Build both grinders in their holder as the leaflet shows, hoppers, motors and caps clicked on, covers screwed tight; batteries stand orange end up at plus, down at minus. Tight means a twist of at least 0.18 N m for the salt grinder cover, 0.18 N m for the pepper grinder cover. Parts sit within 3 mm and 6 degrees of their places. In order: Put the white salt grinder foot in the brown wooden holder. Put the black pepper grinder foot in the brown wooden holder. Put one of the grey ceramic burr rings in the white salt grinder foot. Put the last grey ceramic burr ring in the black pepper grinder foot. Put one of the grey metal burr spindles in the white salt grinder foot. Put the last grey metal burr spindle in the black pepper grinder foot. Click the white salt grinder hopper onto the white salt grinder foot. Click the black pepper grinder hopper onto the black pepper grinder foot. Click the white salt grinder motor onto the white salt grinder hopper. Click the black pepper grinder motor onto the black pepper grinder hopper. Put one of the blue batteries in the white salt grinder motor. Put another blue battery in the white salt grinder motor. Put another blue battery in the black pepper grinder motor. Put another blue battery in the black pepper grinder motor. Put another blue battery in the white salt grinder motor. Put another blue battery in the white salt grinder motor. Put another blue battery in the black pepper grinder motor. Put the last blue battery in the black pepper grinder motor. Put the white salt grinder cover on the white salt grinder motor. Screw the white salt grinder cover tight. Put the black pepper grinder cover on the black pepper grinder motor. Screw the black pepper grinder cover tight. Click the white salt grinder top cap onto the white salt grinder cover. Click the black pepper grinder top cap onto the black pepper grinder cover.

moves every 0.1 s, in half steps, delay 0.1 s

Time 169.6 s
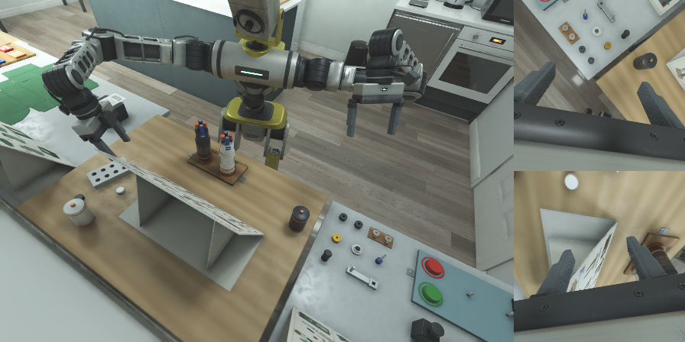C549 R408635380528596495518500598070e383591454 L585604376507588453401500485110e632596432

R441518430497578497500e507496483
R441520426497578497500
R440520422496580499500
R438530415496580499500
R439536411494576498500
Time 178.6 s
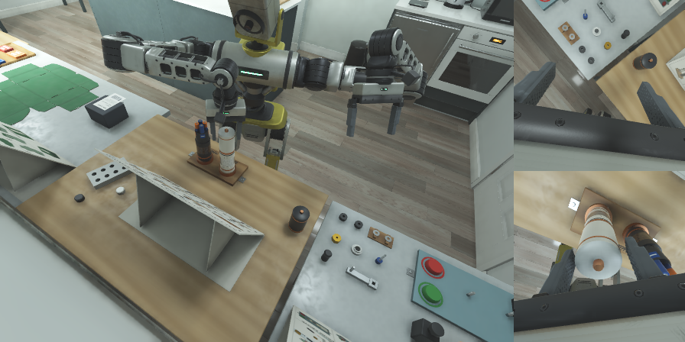C549 R486634400500600501401500485066e416579417 L585604376507588453401500485110e632596432

R500500500500500500500
R500500500
R500500500500500500482
hold
hold
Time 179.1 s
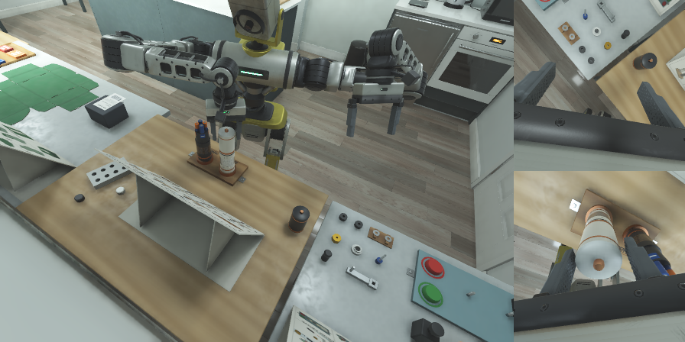C549 R486634400500600500401500485051e416579417 L585604376507588453401500485110e632596432

hold
R500502500500526500500e499490504
R500502500500572500500
R500502500500606500500e503474509
R500502500500616500500
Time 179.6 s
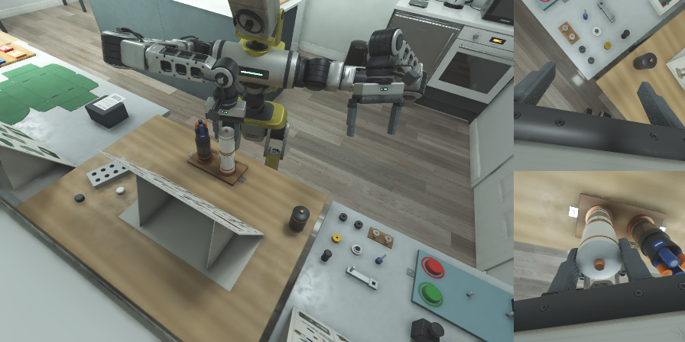C549 R486634400500600500402500520051e416577417 L585604376507588453401500485110e632596432

R500502500500616500500e505472512
R500502500500616500500
R500502500498616499500e507472512
R500502500498618499500
R500502500500618500500e510468515
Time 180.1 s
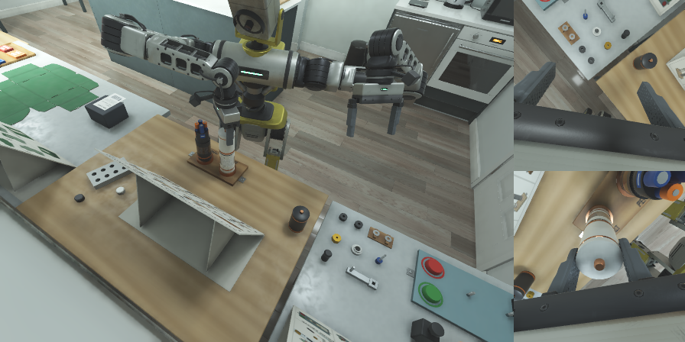C549 R486634400500600500473500596051e418570421 L585604376507588453401500485110e632596432

R499502498500616500500
R500502500500616500500e512466516
R500502500498616499500
R500502500498616501500e518464518
R500502500499616502500
